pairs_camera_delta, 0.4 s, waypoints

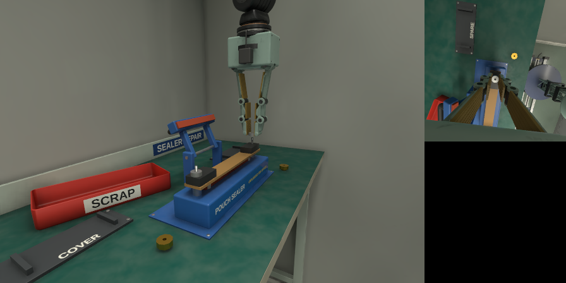R 116 -42 657, 3 97 23, 85 10 -52, 20. Camera 257, -3 -97 -23

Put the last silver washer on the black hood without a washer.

position x=+0 y=+5 z=+2 grip=-19
